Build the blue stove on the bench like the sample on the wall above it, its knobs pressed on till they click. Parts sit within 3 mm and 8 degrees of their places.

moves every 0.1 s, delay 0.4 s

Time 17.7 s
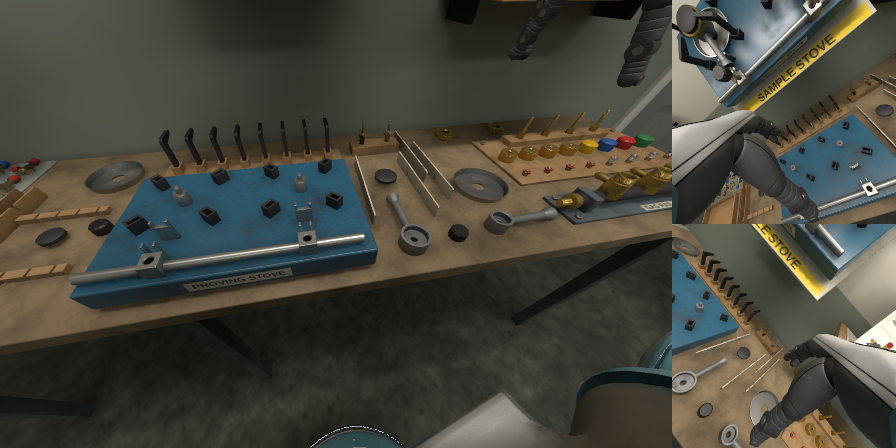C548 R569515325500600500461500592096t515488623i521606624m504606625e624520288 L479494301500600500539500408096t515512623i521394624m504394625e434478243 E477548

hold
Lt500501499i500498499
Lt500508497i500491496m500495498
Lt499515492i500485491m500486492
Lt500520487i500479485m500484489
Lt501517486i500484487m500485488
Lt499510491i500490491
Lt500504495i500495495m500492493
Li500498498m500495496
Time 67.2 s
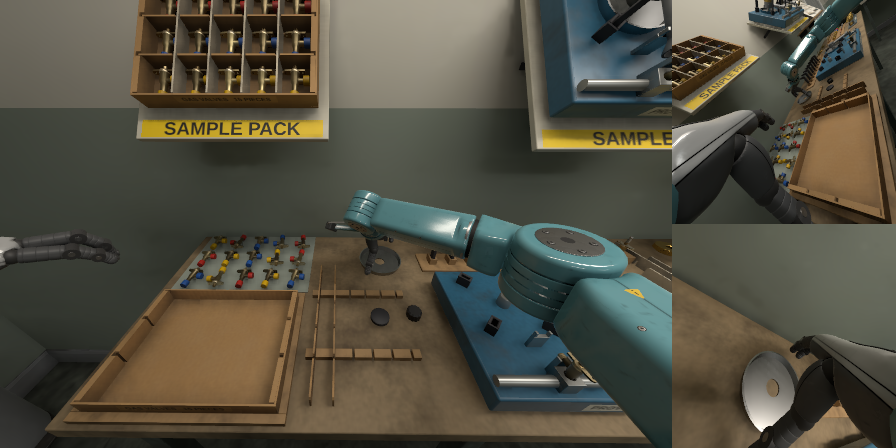C533 R533604369512599497550496587096t515472613i521622614m504622615e569549299 L408563299519596518429526435096t516536606i521370607m504370608e370548211 E500533

hold
R500500500t500505503i500494504m500495504
R500501500
Rt500504503i500494504m500495504
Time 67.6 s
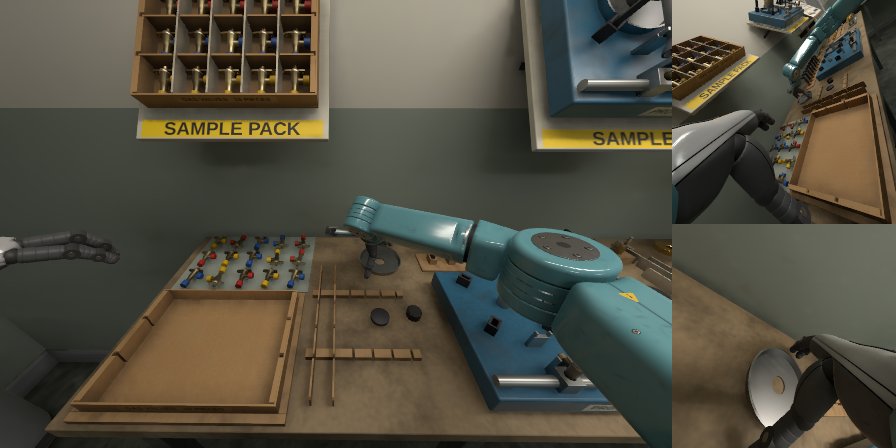C533 R533606369512599497550497587096t515472613i521622614m504622615e569550299 L408563299519596518429526435096t516536606i521370607m504370608e370548211 E500533

R500501500i500495503m500495503
Rt500501501i500495503m500495503
Rt500502501i500501500m500495503
Rt500503502i500502499m500495503
Rt500504502m500495503
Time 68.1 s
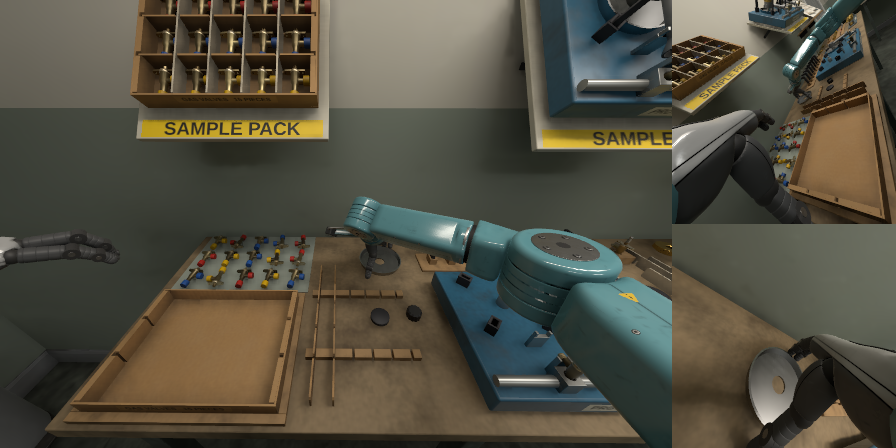C533 R533606369512599497550497587096t515476617i521616618m504617619e569550299 L408563299519596518429526435096t516536606i521370607m504370608e370548211 E500533

Rt500504502m499500500
Rt500504502m500501499
Rt500505503
Rt500505503
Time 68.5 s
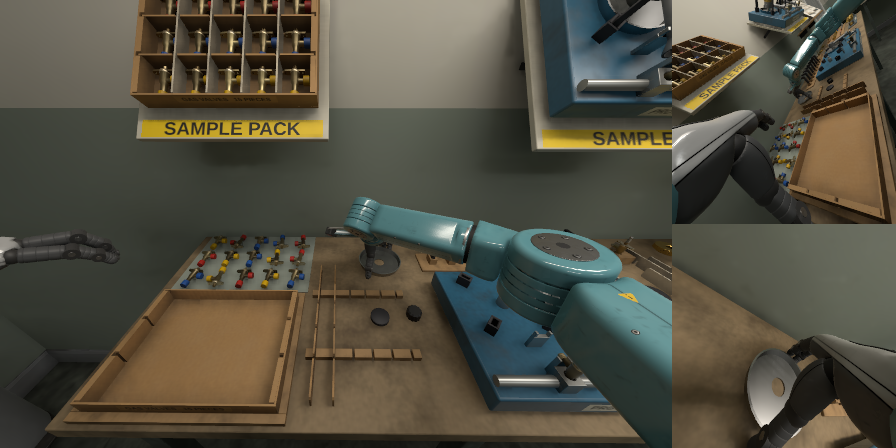C533 R533606369512599497550497587096t515479618i521615619m504611623e569550299 L408563299519596518429526435096t516536606i521370607m504370608e370548211 E500533

Rt500502500i500497501m500499500
Rt500507501i500494503m500496501
Rt500512502i499491503m500493501
Rt500513503i499491503m500493502
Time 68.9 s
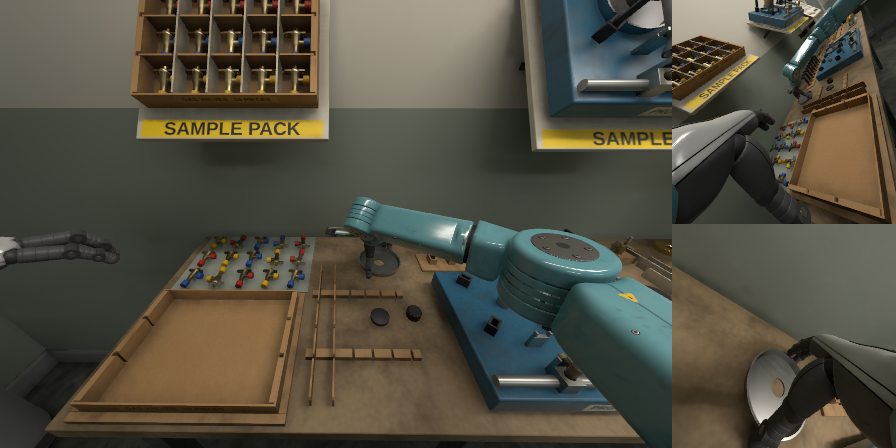C533 R533606369512599497550497587096t515483621i521616618m504611623e569550299 L408563299519596518429526435096t516536606i521370607m504370608e370548211 E500533

hold
Ri500494502
R500499500t500512503m500494501
R500497500
R500493501
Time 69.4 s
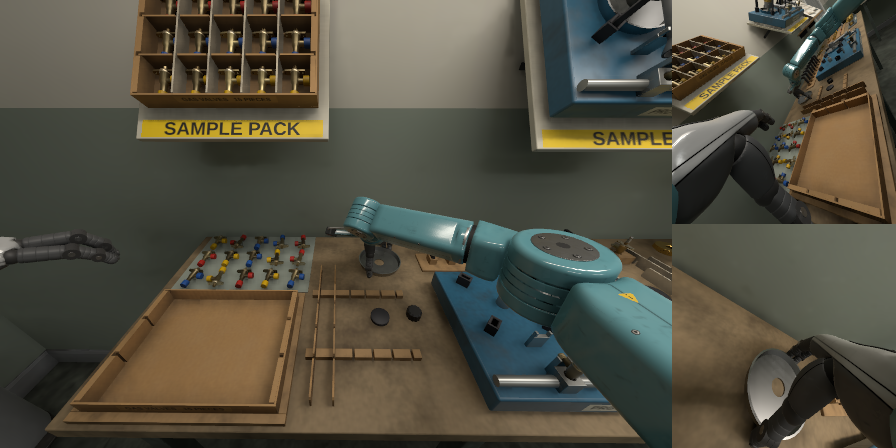C533 R533606369512599497550497587096t515486621i521611620m504610623e569550299 L408563299519596518429526435096t516536606i521370607m504370608e370548211 E500533

R500489500
R500489500
R500491500
hold
hold
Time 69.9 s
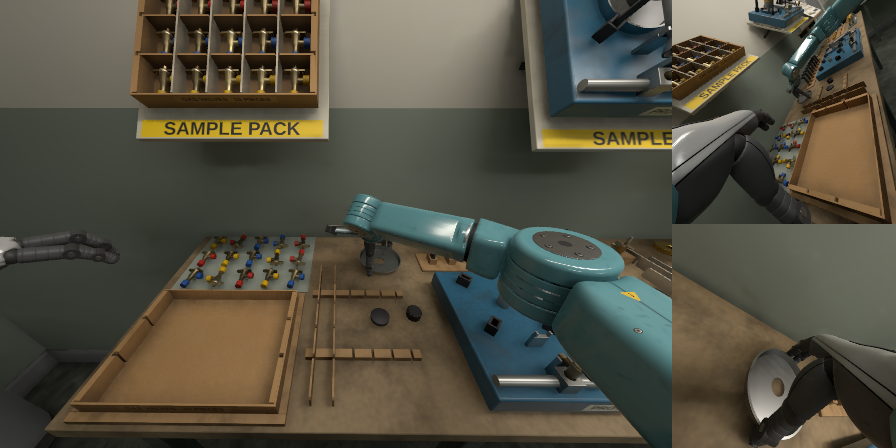C533 R533605369512599497550497587096t515487622i521611620m504610623e569550299 L408563298519596518429526435096t516536606i521370607m504370608e370548211 E500533

hold
R501490499
R503479498500498500500
R509467493499490500500e524480497
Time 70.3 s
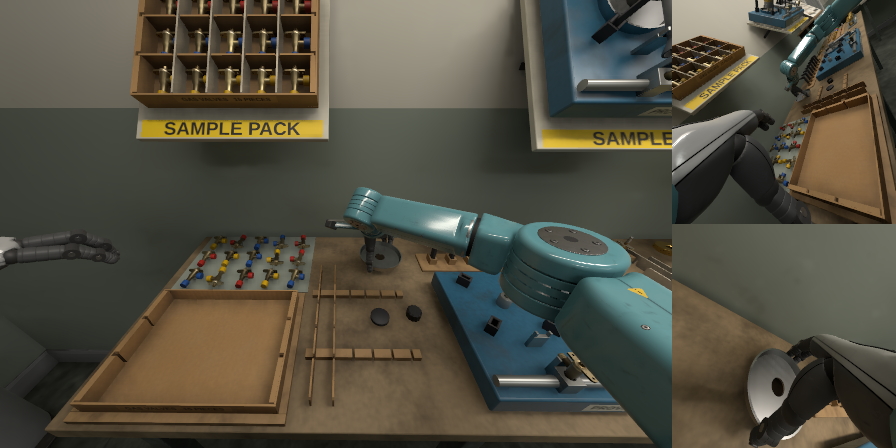C533 R533601369512599497550497587096t515487622i521611620m504610623e570548299 L408563299519596518429526435096t516536606i521370607m504370608e370548211 E500533

R516462487499483500500e540476493
R521464482499478500500
R524473480499475500500t498512502m501493501
R525480479499474500500
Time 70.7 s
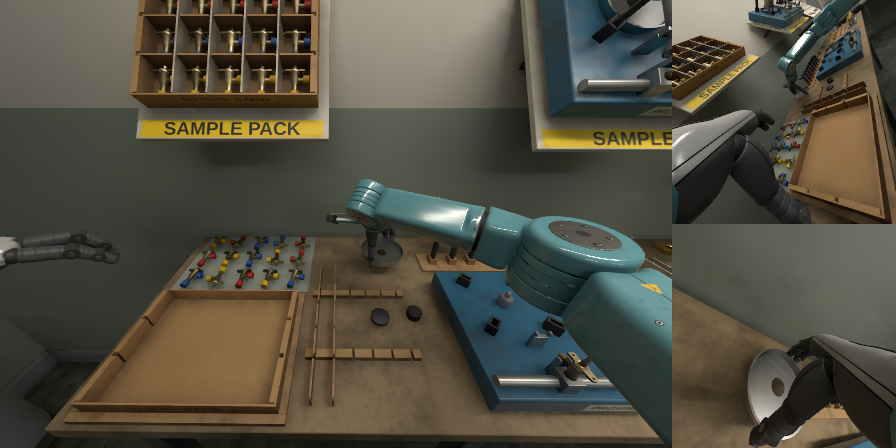C533 R534596368512599497547497588096t515487622i521611620m504610623e571546299 L408563299519596518429526435096t516536606i521370607m504370608e370548211 E500533

R525484479499474500500
R526488479499474500500
R527493478499474500500e543500470
R527497478500474500500e540502468
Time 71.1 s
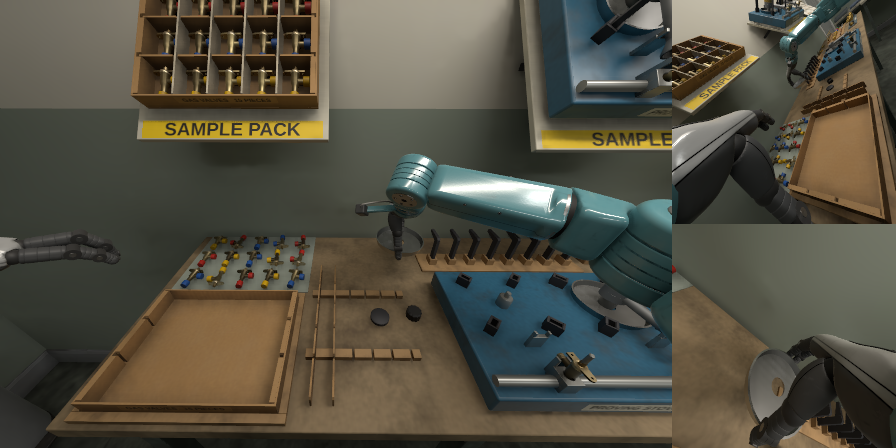C533 R544582361513599501515497599096t515487622i521611620m504611623e591538294 L408563299519596518429526435096t516536606i521370607m504370608e370548211 E500533

R528498478500474500500e536505467
R528501477499474500500e532506466
R529503477499474501500
R529503477500474500500
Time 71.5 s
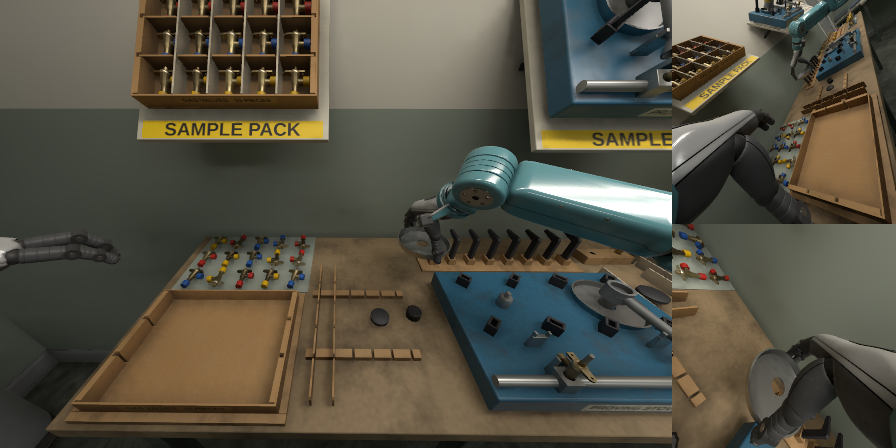C533 R554578353512599504480498598096t515488622i522612620m504611623e611538283 L408563299519596518429526435096t516536606i521370607m504370608e370548211 E500533

R529503478500474500500
R529502478500474500500
R529502478500474500500
R528502478500474500500
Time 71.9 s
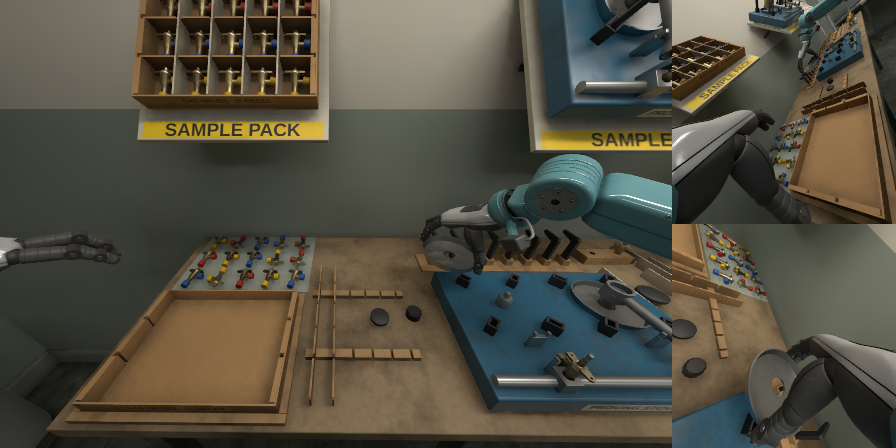C533 R566578343509599509444498583096t515488622i522612620m504611623e626540268 L408563299519596518429527435096t516536606i521370607m504370608e370548211 E500533

R527503479499475500500
R522504483499479500500t500510502
R517505487500483500500
R511507491500489499500
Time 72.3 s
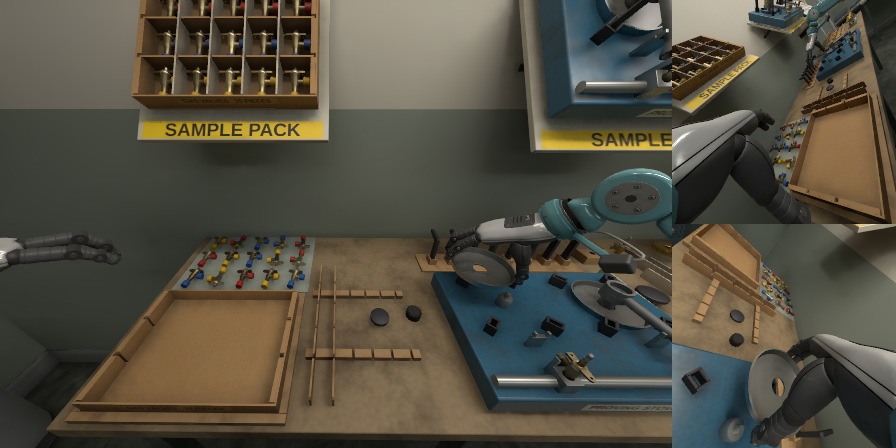C533 R580579332504599513414497551096t515488622i522612620m504611623e633543256 L408563299519596518429526435096t516536606i521370607m504370608e370548211 E500533

R506507495500494499500
R503506498
hold
R500501500
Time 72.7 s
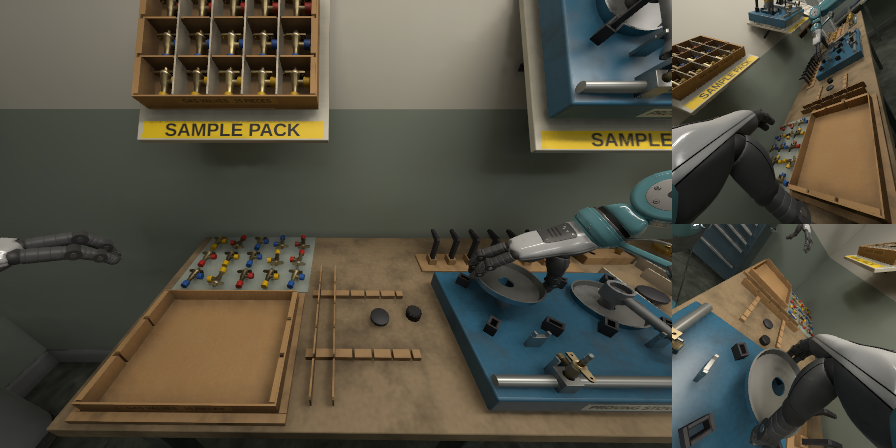C533 R588581325499599513403496524096t515488622i522612620m504611623e636545251 L408563299519596518429526435096t516536606i521370607m504370608e370548211 E500533

hold
hold
hold
R500501499
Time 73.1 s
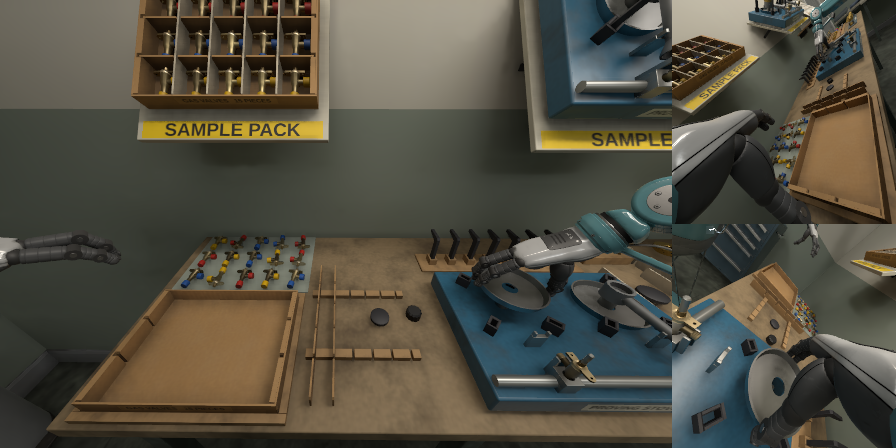C533 R590584325500599513402497521096t515488622i522612620m504611623e636545250 L408563299519596518429526435096t516536606i521370607m504370608e370548211 E500533

R500503499
R501505498
R501506498501500500500
R500507499
R500508499
R500509499
R500508499
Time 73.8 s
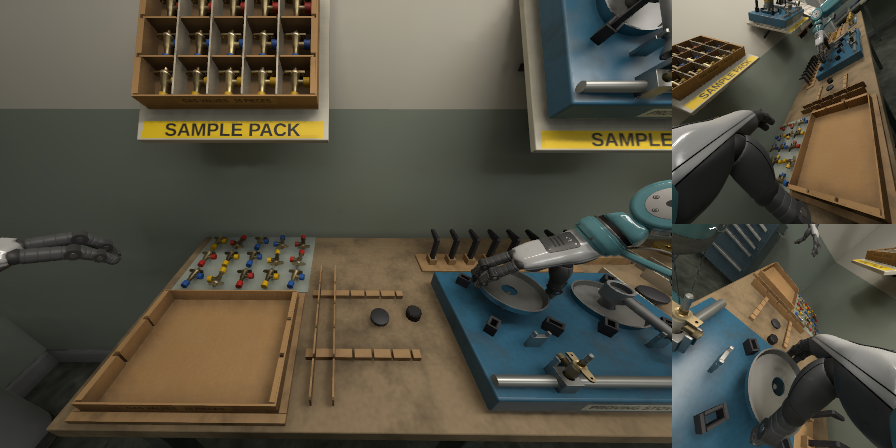C533 R590585324500599513402497521096t515488622i522612620m504611623e636545249 L408563299519596518429526435096t516536606i521370607m504370608e370548211 E500533

R500505500
hold
R500500500
hold
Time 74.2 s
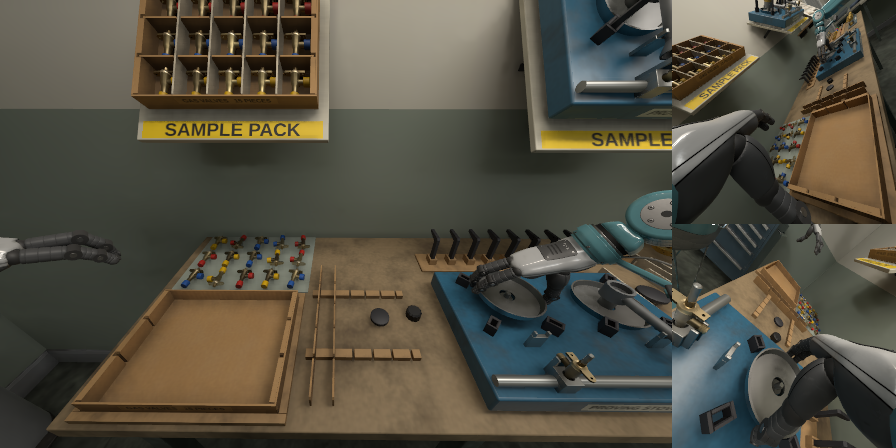C533 R590589324500599514402497521096t515488622i522612620m504611623e636546248 L408563299519596518429526435096t516536606i521370607m504370608e370548211 E500533

R500500500
R500505500
R500510500
R500510500
R500508500
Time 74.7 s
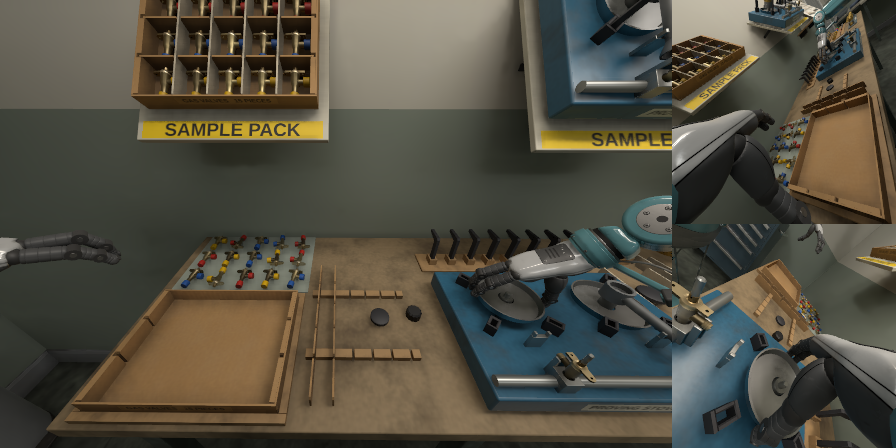C533 R590590324500599514402497521096t515488622i522612620m504611623e636547248 L408563299519596518429526435096t516536606i521370607m504370608e370548211 E500533

R500504500
hold
hold
Rt500505501i499496501m500496501
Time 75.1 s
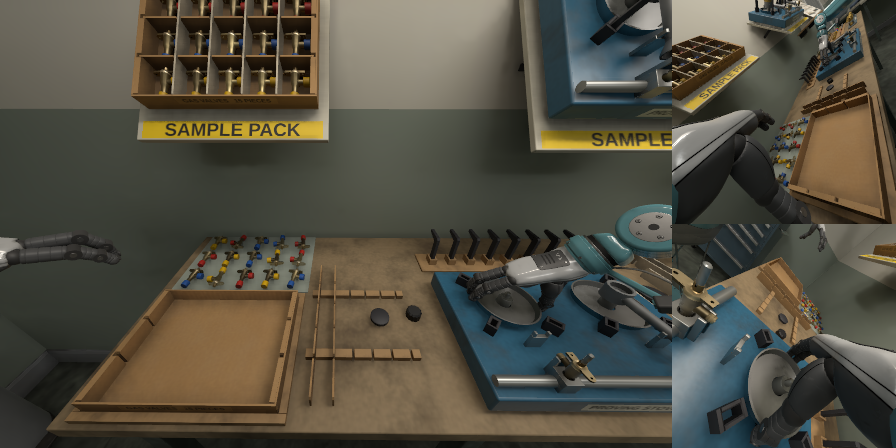C533 R590594324500599514402497521096t515488622i522612620m504611623e636547248 L408563299519596518429526435096t516536606i521370607m504370608e370548211 E500533

R500498500t499500500i500500501m500500501
R500496500t500499499i500501499m500501499
R500493500t500498499i500501499m500501499
R500489500t500498499i500502498m500502498
R500487500t500497499i500503498m500503498
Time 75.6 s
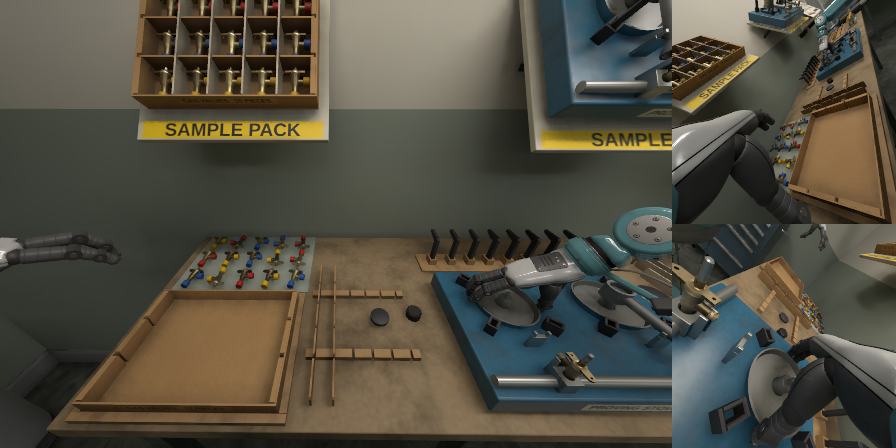C533 R590594324500599514402497521096t515488622i522612620m504611623e636548248 L408563299519596518429526435096t516536606i521370607m504370608e370548211 E500533

R500490500t499493497i500504498m500505497
R500493500t499493497
R500496500t499494497i500501500
R500498500
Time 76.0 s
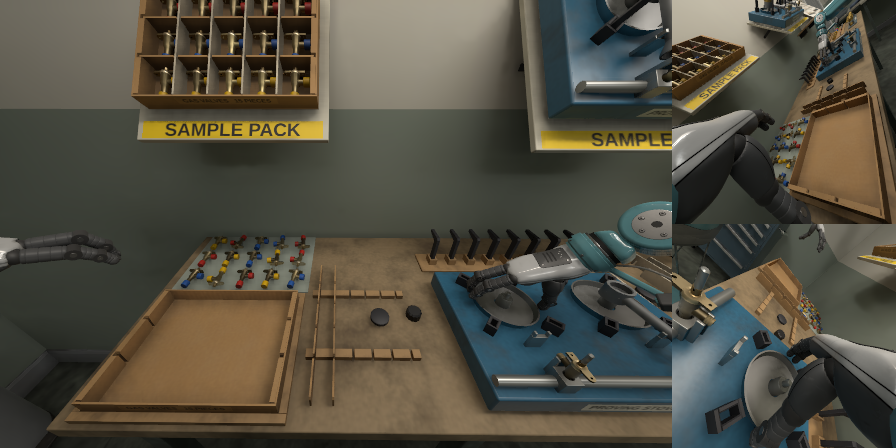C533 R590591324500599514402497521096t515485621i522614619m504613622e636547248 L408563299519596518429526435096t516536606i521370607m504370608e370548211 E500533

R500499500
Rt501499500
Rt501499500
hold
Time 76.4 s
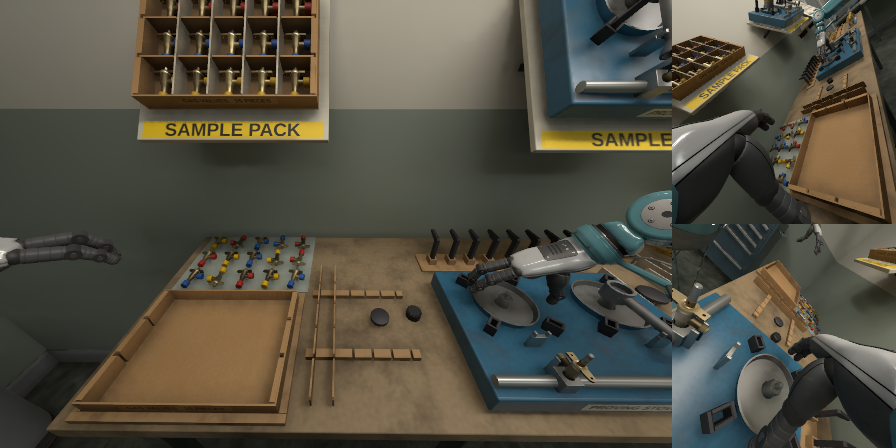C533 R590588324500599514402497521096t514478618i522617617m504618619e636546248 L408563299519596518429526435096t516536606i521370607m504370608e370548211 E500533

hold
R503492499500502500500t500507503i499494504m500493504
R507484498500505500500t500512506i499489506m500488506
R515480495499513500500t500512506i500487507m500487506
R523481492499520500500i500487505m500488503
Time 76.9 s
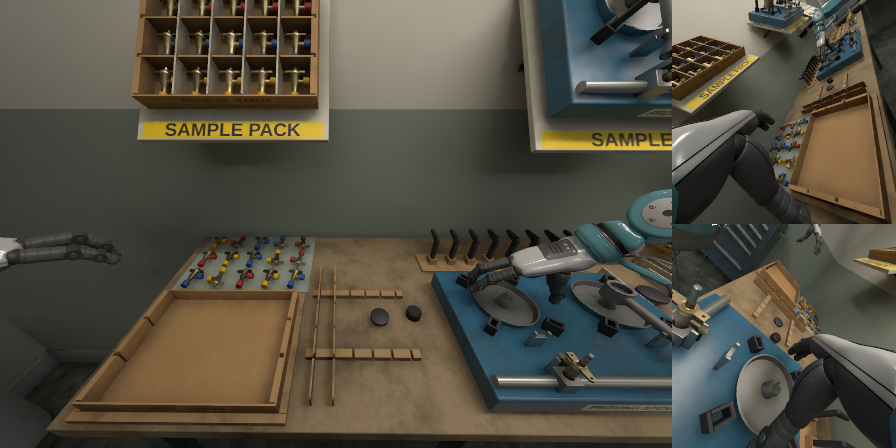C533 R590588324500599514402497521096t515476617i522617618m504618619e636546248 L408563299519596518429526435096t516536606i521370607m504370608e370548211 E500533

R528486490499524500500t500508502i500489502m500489501
R529492490499525500500t500511501i500491500m500488500
R529495491499525501500i500496500m500495500
R529497491499525501500t500506500i500495500m500495500
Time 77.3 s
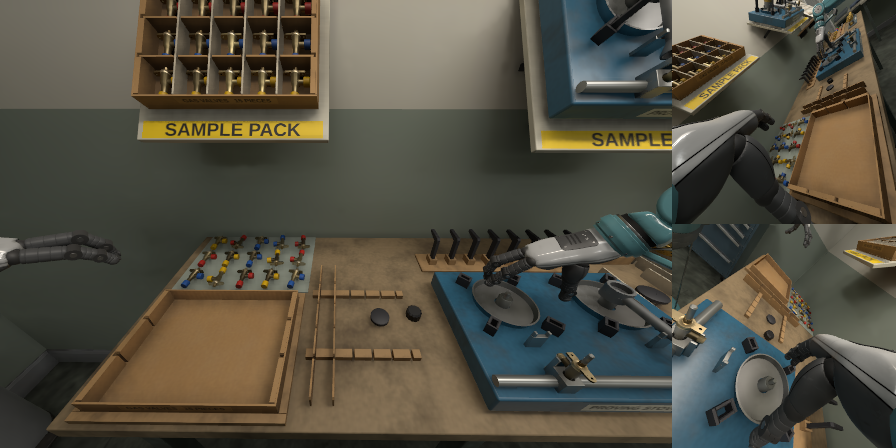C533 R595581322502599513406497535096t515487623i521606624m504606625e637545245 L408563299519596518429526435096t516536606i521370607m504370608e370548211 E500533

R529498490499525501500t500501500i500499500m500499500
R529499490499525501500t500506501i500496500m500497500e502500476
R529499491499525501500t500503500i500499500e501502479
R529499491499525500500t500506501i500497501e500503481
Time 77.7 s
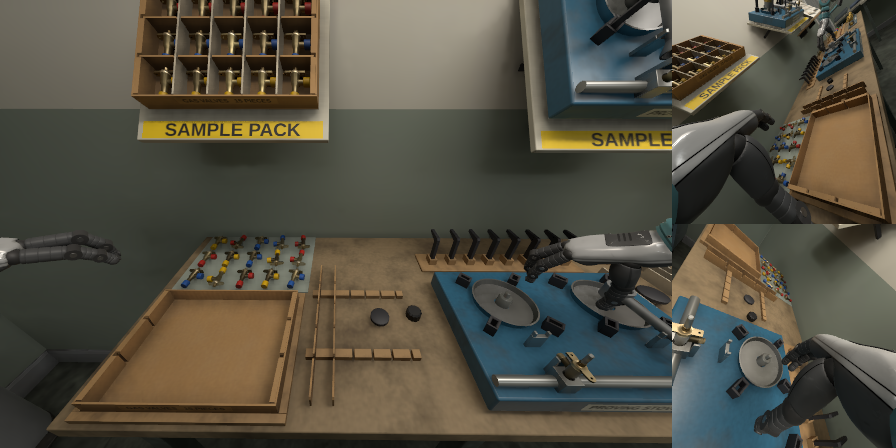C533 R608577318505599510426497567082t515498624i521595625m504594625e640543233 L408563299519596518429526435096t516536606i521370607m504370608e370548211 E500533

R529499491500525500500t500500499i500499500e499501482
R529499491500525501500t500499500i500500499
R529499491500525501500
R529499491500525501500i500501500
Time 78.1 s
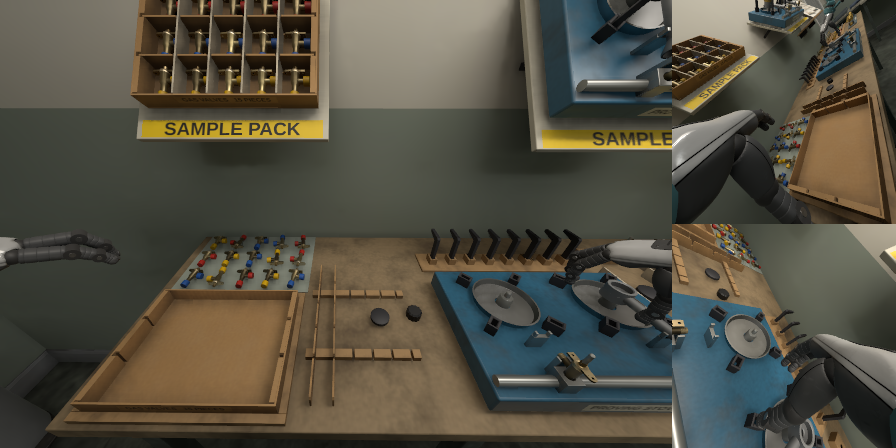C533 R620577314507600506456498590074t515502625i521591626m504591625e640543222 L408563299519596518429526435096t516536606i521370607m504370608e370548211 E500533

R529499491500525501500
R529499490500525501500
R529499491500525501500
R529500491500525501500
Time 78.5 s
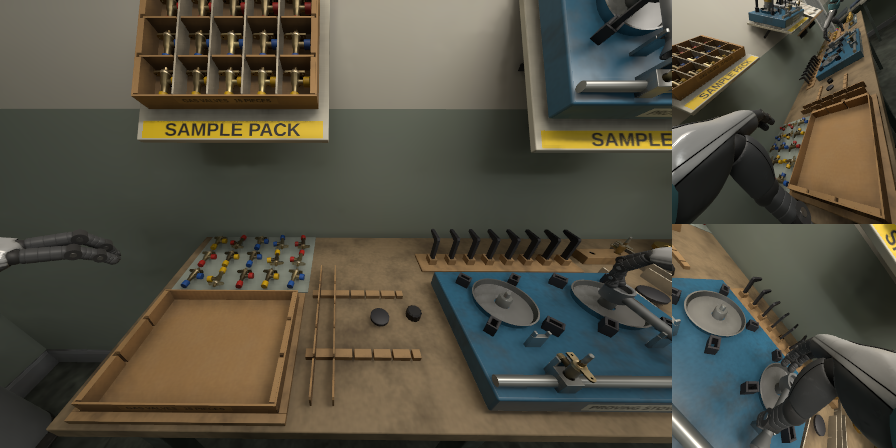C533 R633576310508600503492497600074t515502624i521591625m504591625e640543215 L408563299519596518429526435096t516536606i521370607m504370608e370548211 E500533

R529501491500525501500
R529502491500525501500
R529502491500525501500
R529502491501525501500
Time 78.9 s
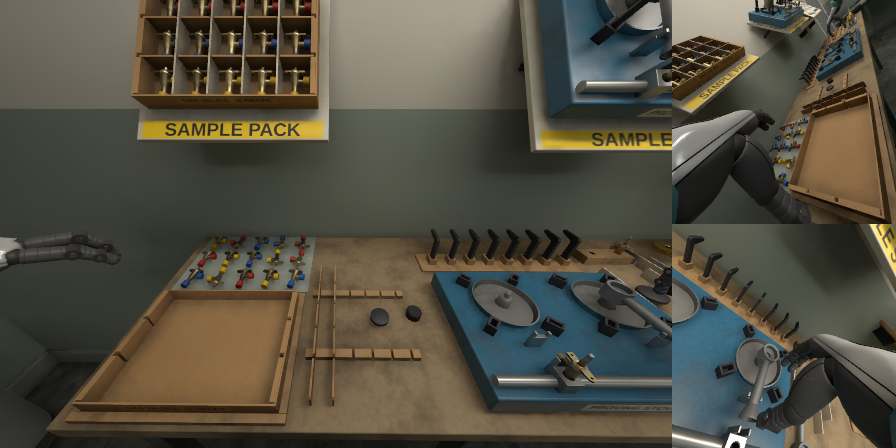C533 R646576306506600501530498595074t515502625i521591625m504591625e639542211 L408563299519596518429526435096t516536606i521370607m504370608e370548211 E500533

R528504491501525501500
R528505491500525501500
R529506492500525500500e502505511
R529508492501525500500e502505512
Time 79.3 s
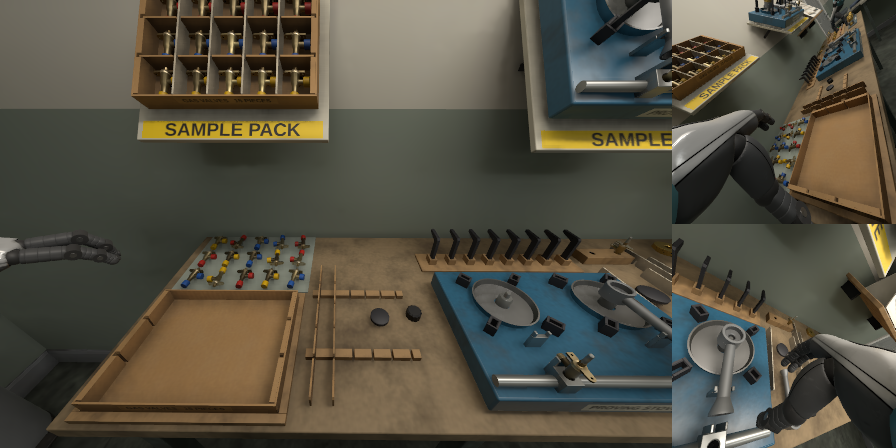C533 R659577302504600499563498577074t515502625i521591625m504591625e639541211 L408563299519596518429526435096t516536606i521370607m504370608e370548211 E500533

R528510492501525500500
R528513491501525501500
R528519491501525501500
R526524492501523500500
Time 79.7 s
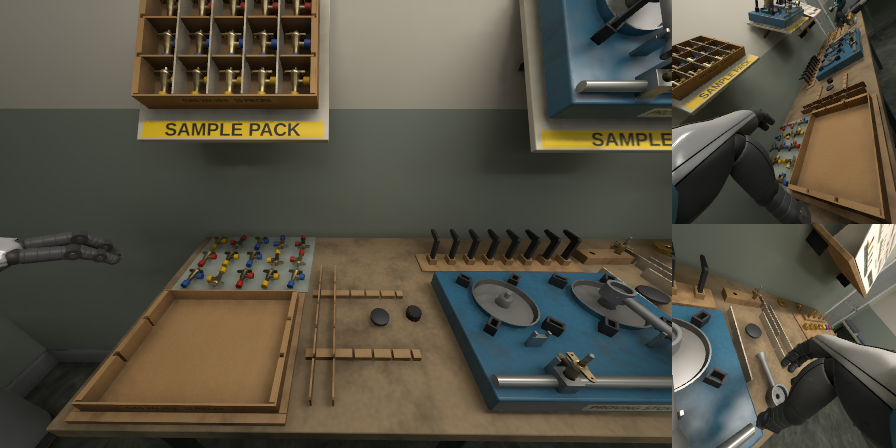C533 R670579298502600499585499552074t515502625i521591625m504591625e640542214 L408563299519596518429526435096t516536606i521370607m504370608e370548211 E500533

R519527494500517500500
R512525496500510500500
R506518498500505500500
R502512499
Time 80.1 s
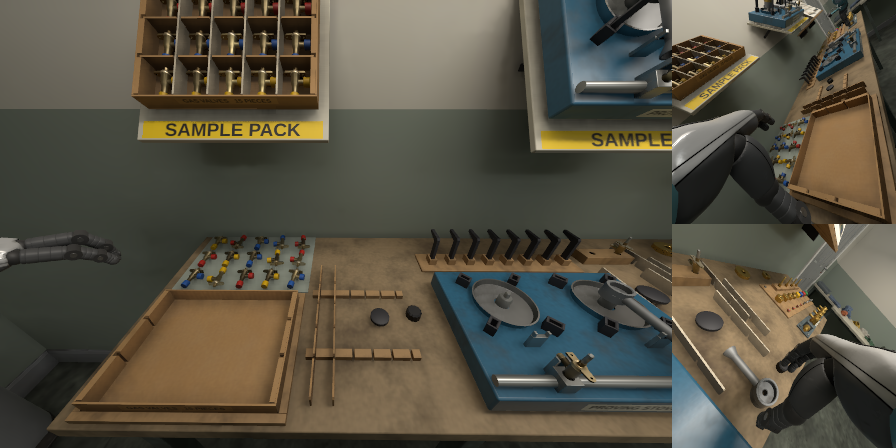C533 R683586294500600500599500512074t515502625i521591625m504591625e640543219 L408563299519596518429526435096t516536606i521370607m504370608e370548211 E500533

R500506500
R500503500
hold
hold
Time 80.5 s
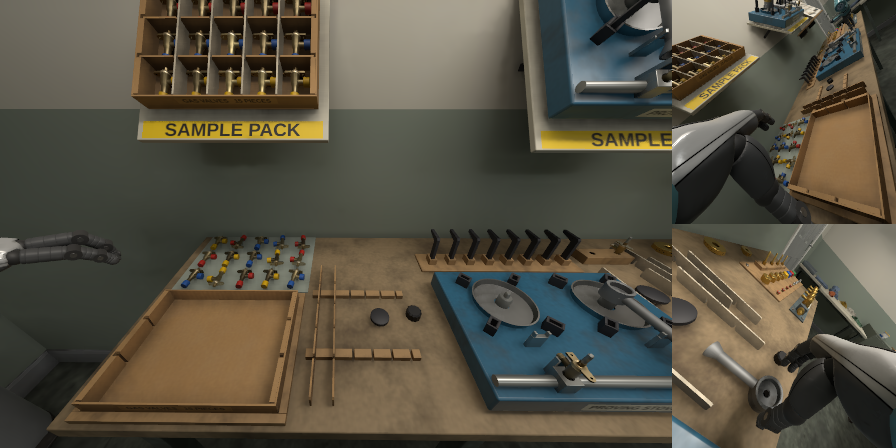C533 R688596293500600500600500498074t515502625i521591625m504591625e640543223 L408563299519596518429526435096t516536606i521370607m504370608e370548211 E500533

hold
R500502500t500504500i500495500m500495500
R500505499
R501510499501501499500t500504500m500495500
R501513499t500504500i500495500m500495500
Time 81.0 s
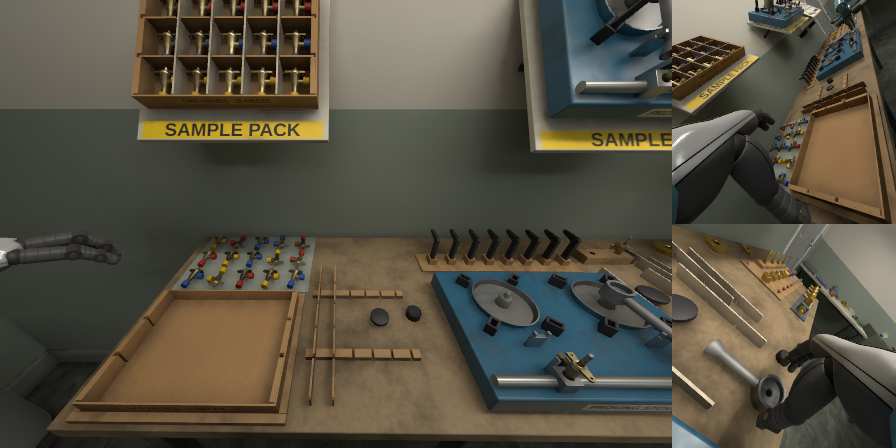C533 R688597293500600500600500498074t515502625i521591625m504591625e641543223 L408563299519596518429526435096t516536606i521370607m504370608e370548211 E500533

R500513499t500504500i500495500m500495500
R500512500t500504500i500495500m500495500
R500509500t500504500i500495500m500495500
R500505500t500504500i500495500m500495500
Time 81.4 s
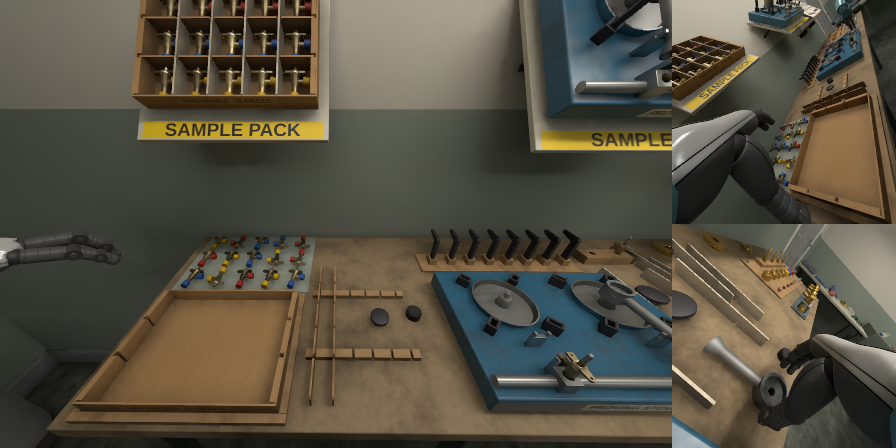C533 R688600292501600501600499497065t515506625i521586625m504586625e641543223 L408563299519596518429526435096t516536606i521370607m504370608e370548211 E500533

Rt500504500i500495500m500495500
Rt500504500i500495500m500495500
R500500500t500504500i500495500m500495500
Rt500499500i500498500m499500500
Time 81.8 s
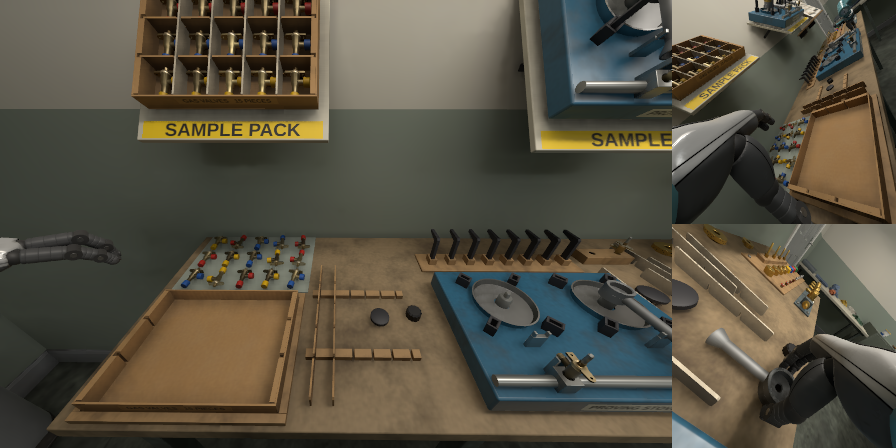C533 R688605292501600501600499497054t515511625i521580625m505580625e641544223 L408563299519596518429526435096t516536606i521370607m504370608e370548211 E500533

Rt500507499i500496499m500498499
Rt501515498i500493498m500496498
Rt501520497i500489498m500494498
R500495500
R499488500500499500500t501519497i500488498m500492499
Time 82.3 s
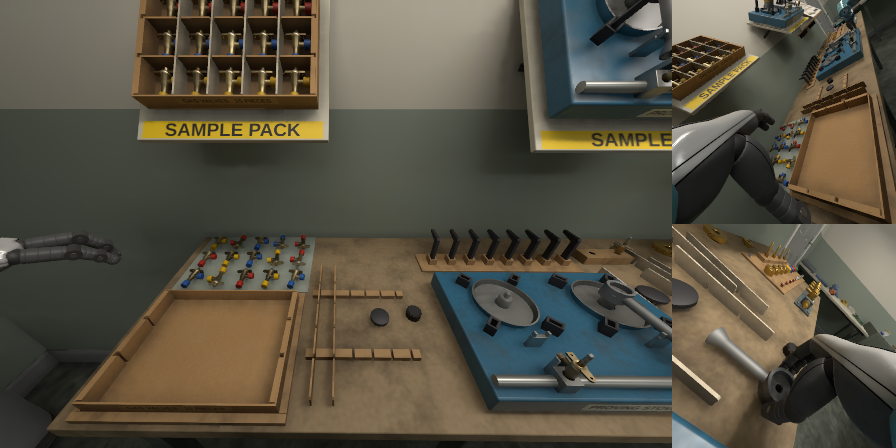C533 R688605292501600501600499497047t515513625i521575626m504575626e641544223 L408563299519596518429526435096t516536606i521370607m504370608e370548211 E500533

R494474501500495500500
R488462503501490500500
R481459505501483500500
R476464506501477500500
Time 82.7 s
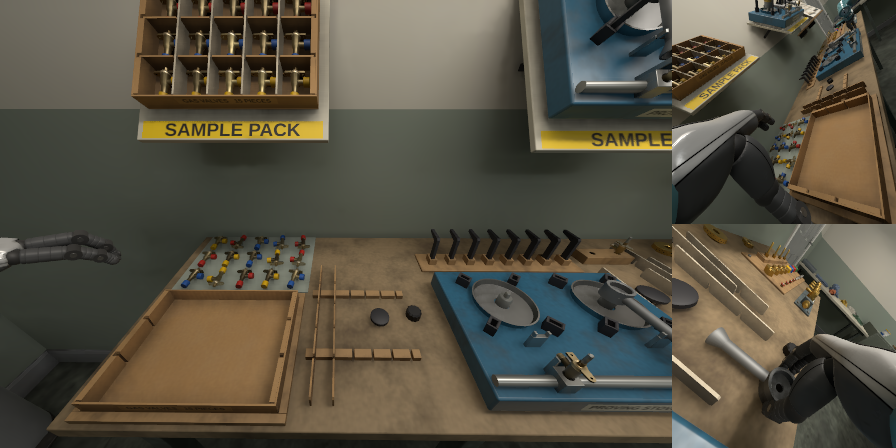C533 R688604292501600501600499498044t515515624i521574625m504575625e640544223 L408563299519596518429526435096t516536606i521370607m504370608e370548211 E500533

R474472507501474501500e498499483
R473478508501474501500e498502485
R473483508501474500500
R473485508501474500500
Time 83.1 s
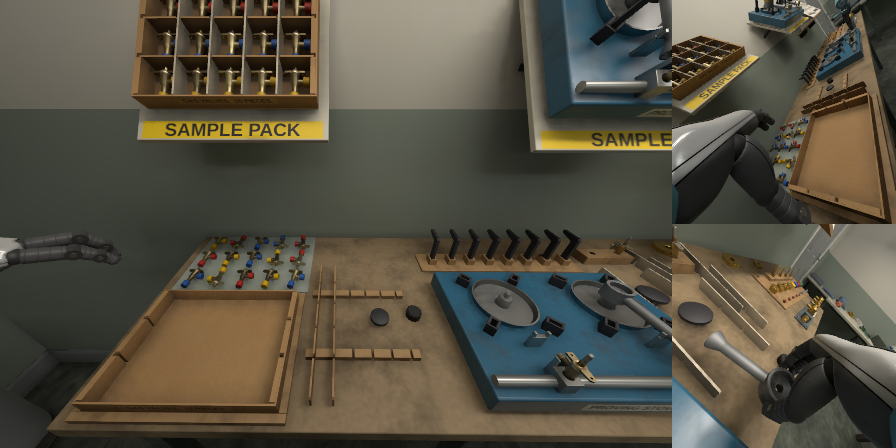C533 R685592293501600502600499508044t515515624i522574625m504574625e640542218 L408563299519596518429526435096t516536606i521370607m504370608e370548211 E500533

R473488508500474501500
R473489509500474501500
R473491508501475501500
R473493508501475501500
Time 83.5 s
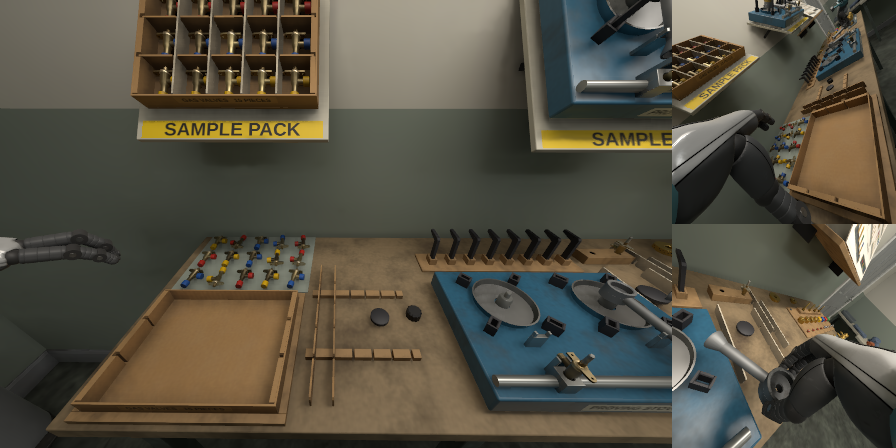C533 R672580297500600503587499550044t515515624i522574625m504574625e639542211 L408563299519596518429526435096t516536606i521370607m504370608e370548211 E500533

R473495509500474500500
R473497510500474500500
R472498510500474500500
R472499509500474500500e502505509
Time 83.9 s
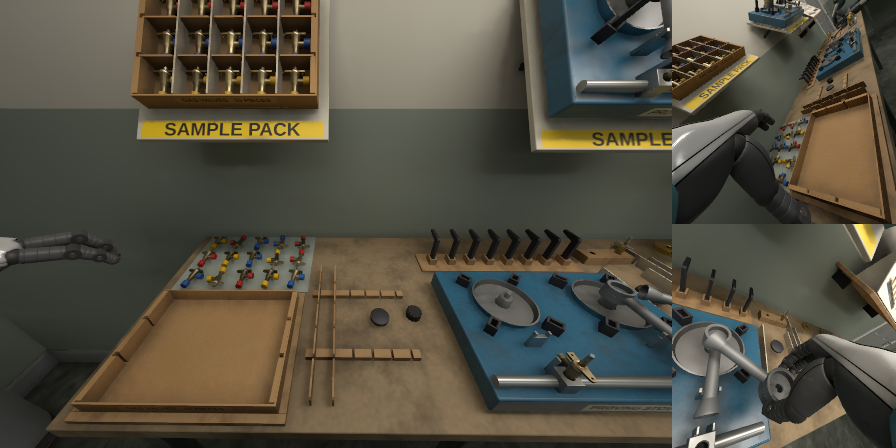C533 R660575300498600503561499579044t515515624i522574625m504574625e639541208 L408563299519596518429526435096t516536606i521370607m504370608e370548211 E500533

R472500509499474500500
R472501510500475499500
R472503511500475499500
R472503510500474499500
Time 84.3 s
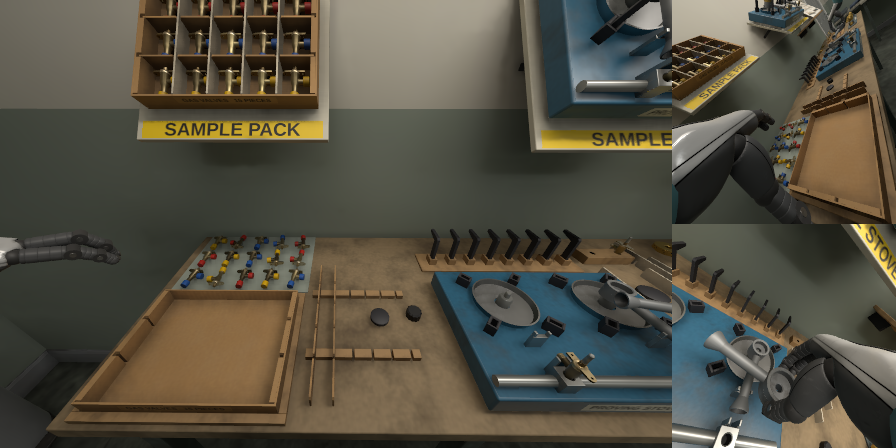C533 R648574304497600502526499596044t515515624i522574625m504574625e639542209 L408563299519596518429526435096t516536606i521370607m504370608e370548211 E500533

R472503510500474499500
R472502510500474500500
R472502510500475500500
R471501510500475499500
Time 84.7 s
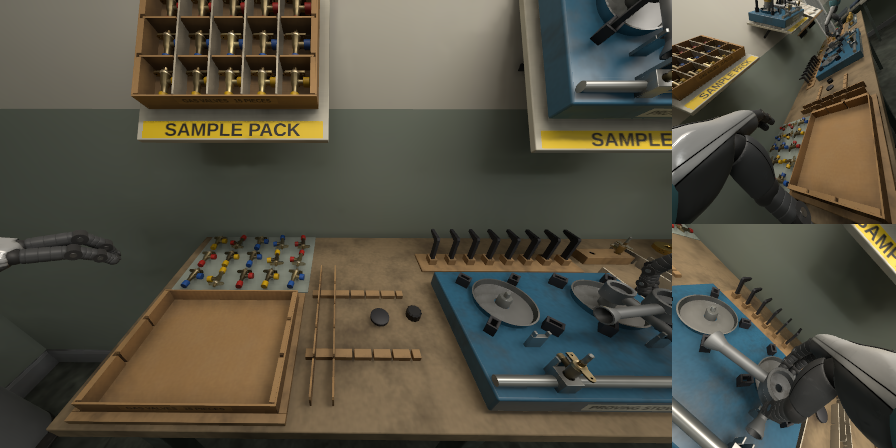C533 R635574309498600501488499599044t515515624i522574625m504574625e640543215 L408563299519596518429526435096t516536606i521370607m504370608e370548211 E500533

R471500510500474499500
R472500511500474500500t502520497i498488498
R472500511500475500500
R471499510500475500500
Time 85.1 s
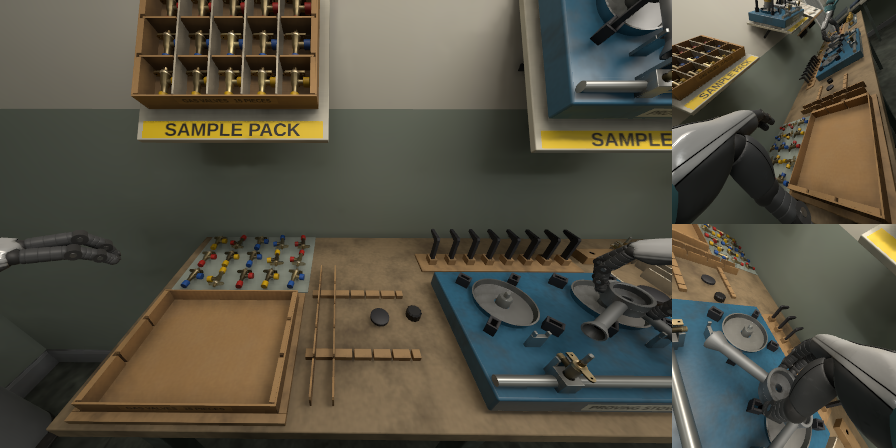C533 R625575312499600500455499589044t515515624i522574625m504574625e641543223 L408563299519596518429526435096t516536606i521370607m504370608e370548211 E500533

R471499509500474500500
R472500510500474500500
R472501510500475500500
R473502509500476500500e488498532
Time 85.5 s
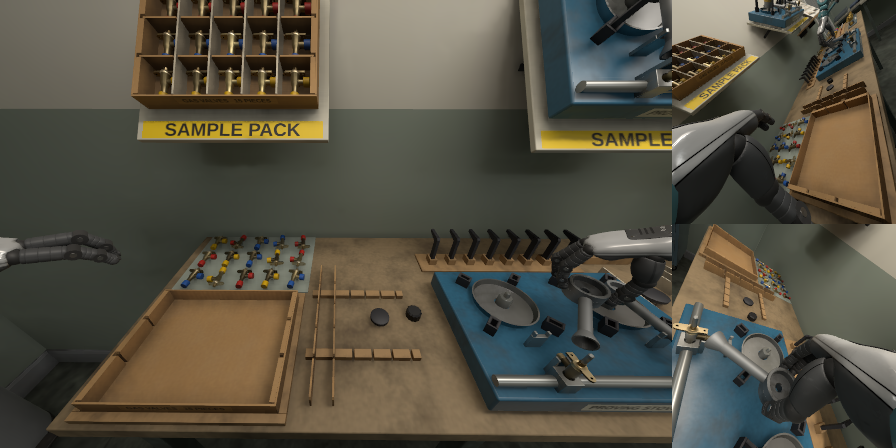C533 R611576317500600500422500562044t515515624i521574626m504574625e639543236 L408563299519596518429526435096t516536606i521370607m504370608e370548211 E500533

R477503508500480500500
R483503506500485499500
R489505504500490499500
R493505502500494500500
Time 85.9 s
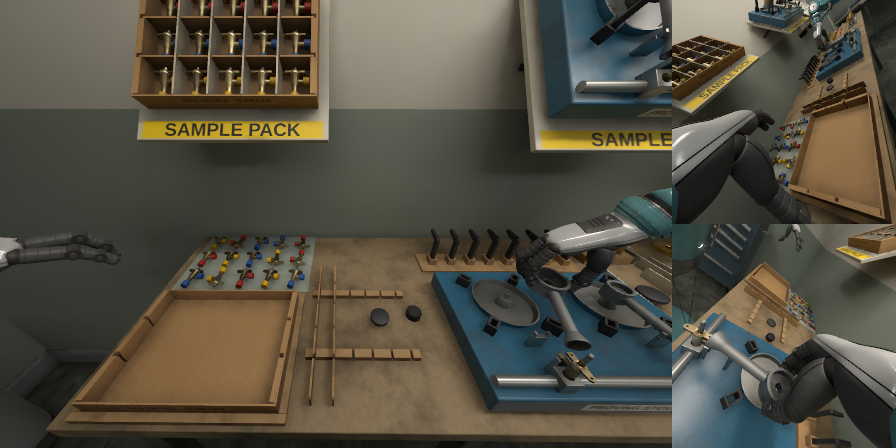C533 R598576321500600500404500527044t516515624i520574626m504574625e636543251 L408563299519596518429526435096t516536606i521370607m504370608e370548211 E500533

R497504501500497500500
R499502500
R500501500
hold
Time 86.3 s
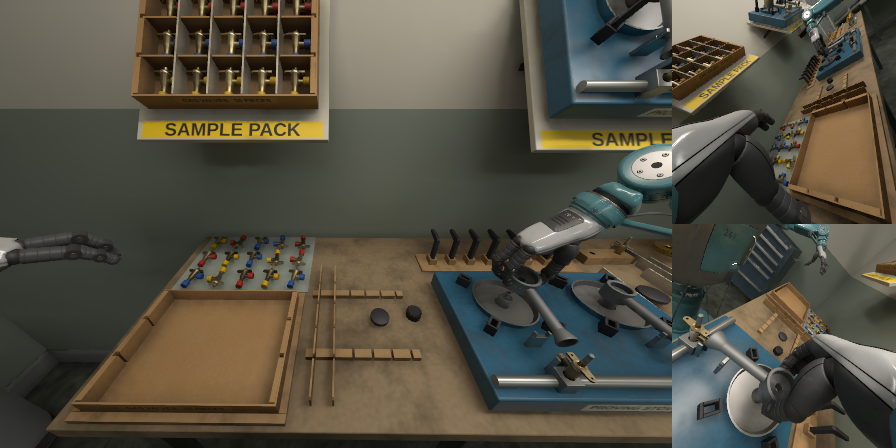C533 R590578324501600501400501503044t516515624i520574626m504574625e631543260 L408563299519596518429526435096t516536606i521370607m504370608e370548211 E500533

hold
R500501500498500500500
R500503500497500500500
R500505500497500500500t500519497i500488497m501493498
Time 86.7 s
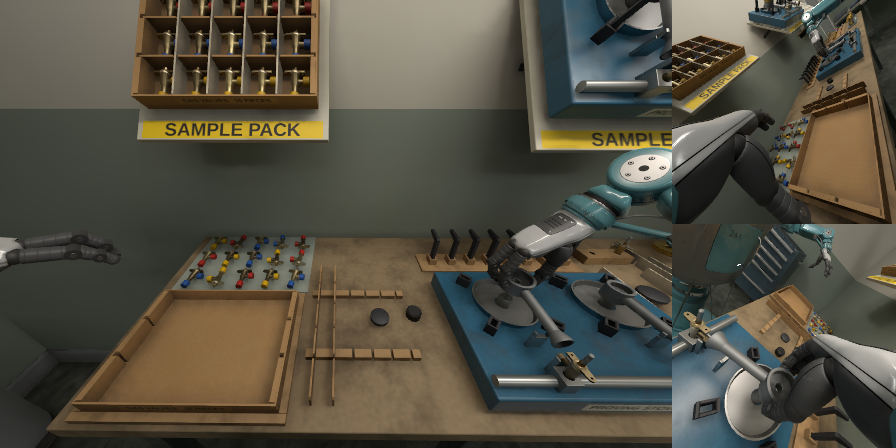C533 R589579324501600501400501500044t516515624i520574626m504574625e631543261 L408563299519596518429526435096t516536606i521370607m504370608e370548211 E500533

R500505500497500499500
R500505500497500499500
R500506500497500500500
R500508500498500500500
R500509500
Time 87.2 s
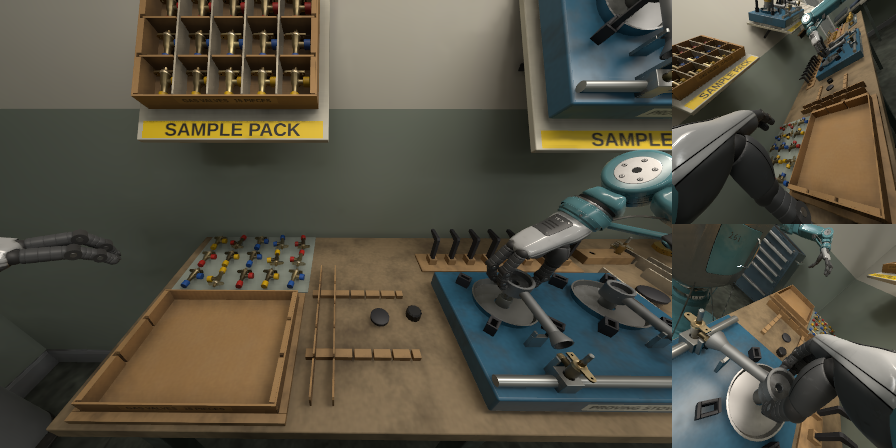C533 R589580324501600497400501500044t516515624i520574626m504574625e630544262 L408563299519596518429526435096t516536606i521370607m504370608e370548211 E500533

R500508500
R501508501
hold
R501501500
